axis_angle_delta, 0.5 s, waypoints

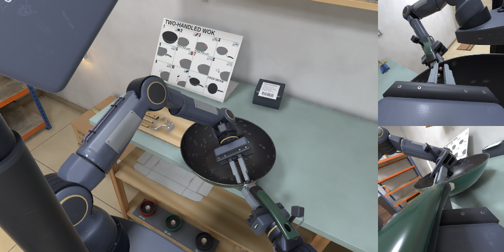R 418 -122 67, 53 85 -2, 80 -51 -32, 7. L 439 -95 88, -70 -68 -23, -52 70 -48, 13. Base. Camera -63 -209 746, 63 39 -67, 52 -85 0

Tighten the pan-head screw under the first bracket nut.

right position: 0.0 0.0 0.0; gripper: 0.4
left position: 0.3 -0.3 0.1; rotation: 0.62 0.70 0.35 47.6; gripper: 0.6
base: 0.0 0.0 0.0
